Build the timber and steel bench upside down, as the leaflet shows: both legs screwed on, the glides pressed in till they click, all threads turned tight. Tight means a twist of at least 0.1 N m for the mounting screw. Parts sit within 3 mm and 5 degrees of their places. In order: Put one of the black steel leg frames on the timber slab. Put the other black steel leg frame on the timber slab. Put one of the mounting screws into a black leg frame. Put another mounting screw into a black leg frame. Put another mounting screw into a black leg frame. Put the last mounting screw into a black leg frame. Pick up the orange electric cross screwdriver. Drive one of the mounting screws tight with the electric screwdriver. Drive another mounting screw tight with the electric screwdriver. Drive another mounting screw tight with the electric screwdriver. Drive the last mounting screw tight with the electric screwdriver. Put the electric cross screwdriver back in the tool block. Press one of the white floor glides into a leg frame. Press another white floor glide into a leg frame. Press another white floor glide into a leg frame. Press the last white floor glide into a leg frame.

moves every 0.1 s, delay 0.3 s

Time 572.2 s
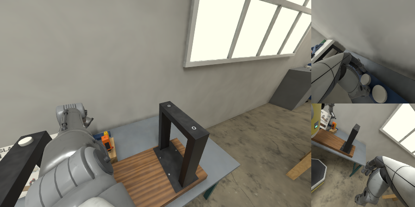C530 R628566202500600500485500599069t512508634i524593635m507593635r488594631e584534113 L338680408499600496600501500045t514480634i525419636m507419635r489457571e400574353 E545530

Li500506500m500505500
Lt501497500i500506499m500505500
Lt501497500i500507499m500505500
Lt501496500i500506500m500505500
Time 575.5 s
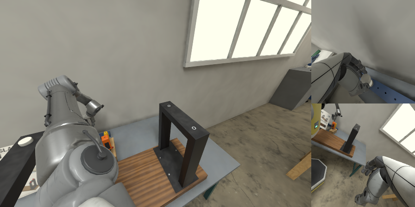C530 R628566201500600500485500599069t512508634i524593635m507593635r488594631e584534113 L366649422498600497598501480024t515471634i526430635m507431635r489454560e401542352 E545530

L544468506499508499500t501479494
L544468504500508499500t501479494
L544468503500508500500t501479494
L544468501499509500500t501479494
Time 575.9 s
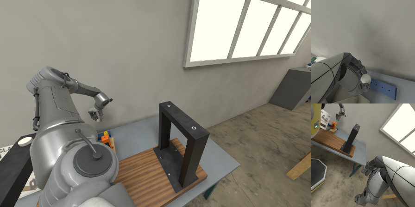C530 R628566201500600500485500599069t512508634i524593635m507593635r488594631e584534113 L385635426498600497595501468024t515471634i526430635m507431635r489454560e399535348 E545530

L544469499499509500500t501479494
L545470498499508499500t501479494
L546470497499508499500t501479494
L546470495499509500500t501479494
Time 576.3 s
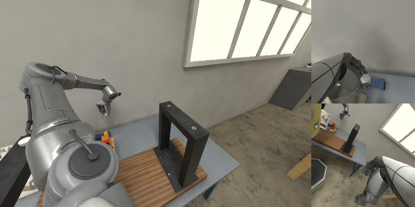C530 R628566201500600500485500599069t512508634i524593635m507593635r488594631e584534113 L403621427497600498590502456025t515471634i526430635m507431635r489454560e397531345 E545530

L545470494499509500500t501479494
L545470493499509499500t501479494
L545471492499509499500t501479494
L545472491499509500500t501479494
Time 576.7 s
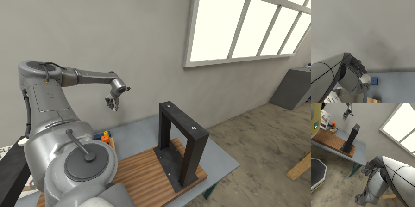C530 R628566201500600500485500599069t512508634i524593635m507593635r488594631e584534113 L423608425496600498583502445024t515471634i526430635m507431635r489454560e398529345 E545530

L546472490499509500500t501479494
L546472488499509500500t501479494
L545473487500510500500t501479494
L545473486500510500500t501479494e514496510
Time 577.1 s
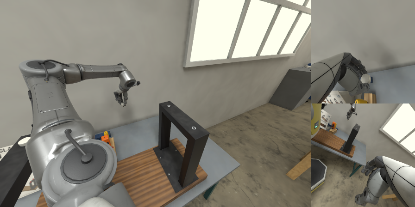C530 R628566201500600500485500599069t512508634i524593635m507593635r488594631e583534113 L442596422496600498575502434024t515471634i526430635m507431635r489454560e401529347 E545530

L545474484499510500500t501479494
L546473483499511500500t501479494
L545476482499511500500t501479494
L544477480500511499500t501479494
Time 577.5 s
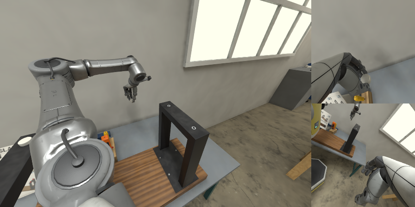C530 R628566201500600500485500599069t512508634i524593635m507593635r488594631e583534113 L462584416496600499565502424024t515471634i526430635m507431635r489454560e406528352 E545530

L544478479500512499500t501479494
L544479477499512500500t501479494
L544480475499513500500t501479494
L544482473500514500500t501479494
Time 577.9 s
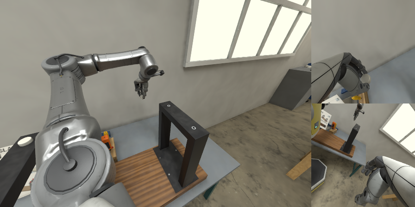C530 R628566201500600500485500599069t512508634i524593635m507593635r488594631e583534113 L481575408496600499551502414024t515471634i526430635m507431635r489454560e414526357 E545530

L542484471500515500500t501479494e525490509
L542487469499516500500t501479494e525489508
L538489469499515499500t501479494
L532493471500514499500t501479494
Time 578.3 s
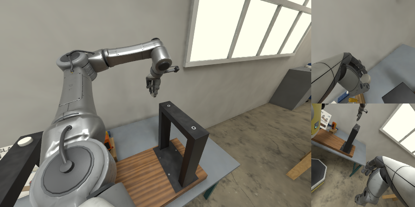C530 R628566201500600500485500599069t512508634i524593635m507593635r488594631e583534113 L500567397495600500532502405025t515471634i526430635m507431635r489454560e424522361 E545530

L524495477500512499500t500479494
L516497484499508500500t500479494
L509498490499505500500t500479494m499509497
Lt500479494
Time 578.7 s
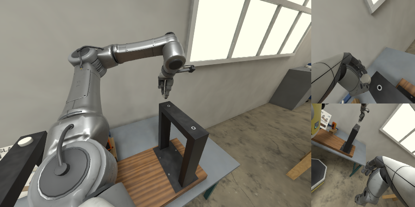C530 R628566201500600500485500599069t512508634i524593635m507593635r488594631e583534113 L514564385495600501512502401025t515471634i526430635m507431635r489454560e433520364 E545530

Lt500479494
Lt500479494
Lt500479494
Lt500479494
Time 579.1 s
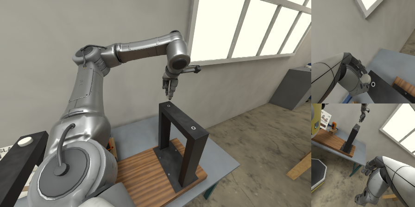C530 R628566201500600500485500599069t512508634i524593635m507593635r488594631e583534113 L517563382495600501508501400025t515471634i526430635m506431635r489454560e435519364 E545530

Lt500479494
L498500500t500479494
Lt500479494
L498500500t500479494
Lt500479494
Lt500479494
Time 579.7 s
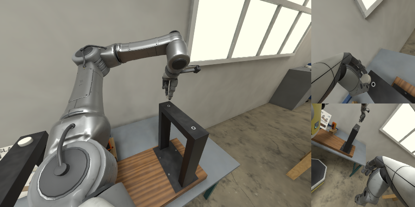C530 R628566201500600500485500599069t512508634i524593635m507593635r488594631e583534113 L517564383495600501508501400024t515471634i526430635m506431635r489454560e434519364 E545530

L498500499t500479494
L498504499t500479494
L499510499t499479494
L499515499t499479494
L499518499t499479494
L498517499t499479494
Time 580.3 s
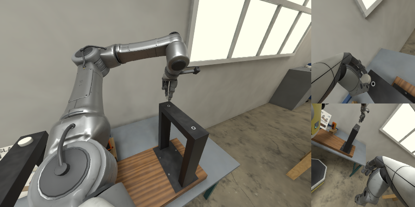C530 R628566201500600500485500599069t512508634i524593635m507593635r488594631e583534113 L517566382495600501508501400024t515471634i526430635m506431635r489454560e434520365 E545530

L498513500t499479494
L498509500t499479494
L499506499t499479494
L499503499t499479494
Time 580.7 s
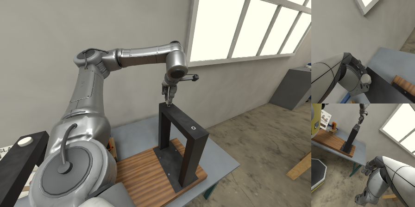C530 R628566201500600500485500599069t512508634i524593635m507593635r488594631e583534113 L516573382495600501508501400024t515471634i526430635m506431635r489454560e434522365 E545530

Lt499479494
Lt499479494
Lt499479494
Lt499484496i499508498m500507498
